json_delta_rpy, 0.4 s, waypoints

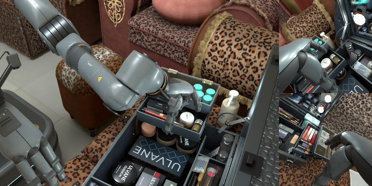R 618 -102 263, 0 0 -100, 100 0 0, 96, tips 17 -13 122, 29 106 123, 6 107 125, -18 107 121. L 736 244 181, 14 3 -99, -13 -99 -4, 62, tips 17 7 124, 28 -100 125, 6 -44 75, -13 -40 67. Camera 967 -234 734, -45 59 -67, 79 62 0

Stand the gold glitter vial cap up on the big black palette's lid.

{"right": {"position": {"x": 0.4, "y": -0.1, "z": -11.0}}, "left": {"position": {"x": -0.4, "y": -0.4, "z": -10.8}, "grip": 0.66, "thumb": {"thumb_x": -0.3, "thumb_y": 1.0, "thumb_z": -0.9}, "index": {"index_x": -0.5, "index_y": -0.1, "index_z": 0.0}, "middle": {"middle_x": 0.0, "middle_y": -0.2, "middle_z": 0.5}, "ring": {"ring_x": 0.2, "ring_y": 0.0, "ring_z": -0.1}}}
